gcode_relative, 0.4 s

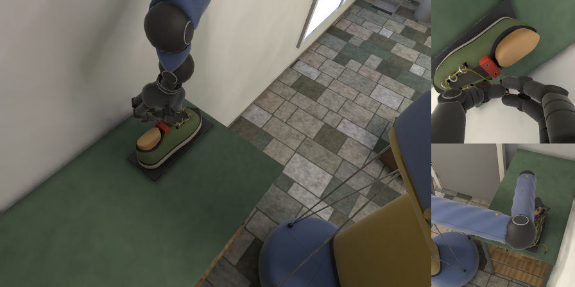R 755 -285 149, 34 -19 -92, 92 28 28, 0, tips 0 -7 159, 15 7 161, -15 8 158. Base. Camera 585 218 792, -2 -54 -84, -100 -4 5

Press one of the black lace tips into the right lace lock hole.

G91 G1 X-9.5 Y6.3 Z2.3 A-4.4 B-7.7 C5.9 S0.1
M100 (thumb) 0.0 1.3 -0.2
M100 (middle) 0.0 -1.2 -0.6
M100 (base) -0.1 0.2 0.0
